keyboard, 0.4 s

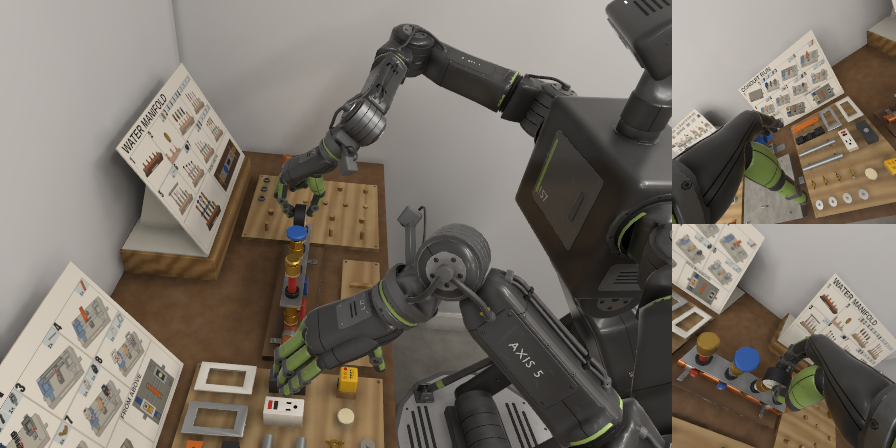R -25 599 760, 1 100 1, -100 1 7, 22, tips 15 27 124, 24 64 125, 7 64 126, -10 43 56, -22 42 51. L 36 522 355, 0 100 0, 100 0 8, 96, tips 15 12 123, 21 -106 124, 4 -106 125, -13 -107 122, -28 -104 102. Base. Camera 1635, 5 64 77, 100 -8 0

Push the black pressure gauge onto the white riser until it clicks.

R> r1 z11 thumb 0 -2 0 index 0 5 0 middle 0 6 -1 ring 0 -3 8 little 0 -3 5
